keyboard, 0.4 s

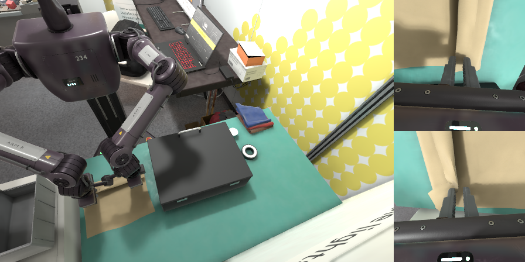R -371 805 242, -13 98 18, 36 21 -91, 12. L -214 802 315, -8 98 19, -36 -21 91, 12. Base. Camera 848, 5 82 58, 100 -6 0

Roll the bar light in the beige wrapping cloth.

R> d1 s3 z3 L> d1 s3 z3
